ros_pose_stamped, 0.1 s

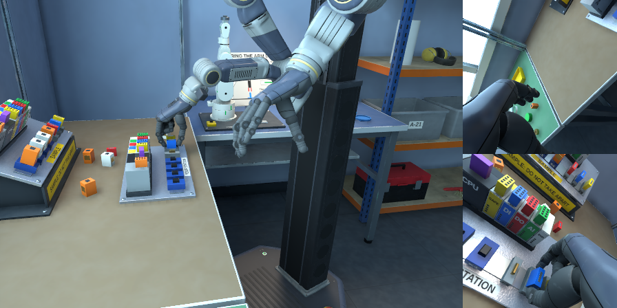R 328 -195 846, 0 0 -100, 92 -39 0, 17, tips 15 24 124, 15 67 125, 6 45 63, -10 42 57, -22 42 51. L 341 280 1004, 15 36 -92, -92 38 0, 96, tips 15 12 123, 21 -106 124, 4 -106 125, -13 -107 122, -28 -104 102. Base. Camera 727 716 1244, -52 -75 -40, -83 56 3
right_pose: {position: {x: 0.3278, y: -0.1951, z: 0.8464}, orientation: {x: 0.832, y: 0.554, z: -0.001, w: 0.002}}
right_gripper: {position: 0.0172}
right_thumb: {thumb_x: 0.0149, thumb_y: 0.0238, thumb_z: 0.1243}
right_index: {index_x: 0.0151, index_y: 0.0675, index_z: 0.1248}
right_middle: {middle_x: 0.0063, middle_y: 0.0445, middle_z: 0.0629}
right_ring: {ring_x: -0.0102, ring_y: 0.0416, ring_z: 0.0565}
right_little: {little_x: -0.0217, little_y: 0.0417, little_z: 0.0511}
left_pose: {position: {x: 0.3409, y: 0.2801, z: 1.0035}, orientation: {x: -0.544, y: 0.815, z: 0.110, w: 0.166}}
left_gripper: {position: 0.0960}
left_thumb: {thumb_x: 0.0150, thumb_y: 0.0120, thumb_z: 0.1231}
left_index: {index_x: 0.0211, index_y: -0.1057, index_z: 0.1242}
left_middle: {middle_x: 0.0040, middle_y: -0.1062, middle_z: 0.1253}
left_ring: {ring_x: -0.0125, ring_y: -0.1069, ring_z: 0.1215}
left_little: {little_x: -0.0281, little_y: -0.1044, little_z: 0.1022}
base: {forward: 0.0000, left: 0.0000, turn_left: 0.000}

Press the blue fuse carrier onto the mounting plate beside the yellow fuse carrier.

right_pose: {position: {x: 0.3286, y: -0.1952, z: 0.8620}, orientation: {x: 0.832, y: 0.554, z: -0.001, w: 0.003}}
right_gripper: {position: 0.0255}
right_thumb: {thumb_x: 0.0149, thumb_y: 0.0188, thumb_z: 0.1243}
right_index: {index_x: 0.0151, index_y: 0.0735, index_z: 0.1248}
right_middle: {middle_x: 0.0063, middle_y: 0.0445, middle_z: 0.0689}
right_ring: {ring_x: -0.0102, ring_y: 0.0406, ring_z: 0.0625}
right_little: {little_x: -0.0206, little_y: 0.0388, little_z: 0.0541}
left_pose: {position: {x: 0.3407, y: 0.2801, z: 1.0034}, orientation: {x: -0.544, y: 0.815, z: 0.110, w: 0.166}}
base: {forward: -0.0001, left: 0.0000, turn_left: 0.000}
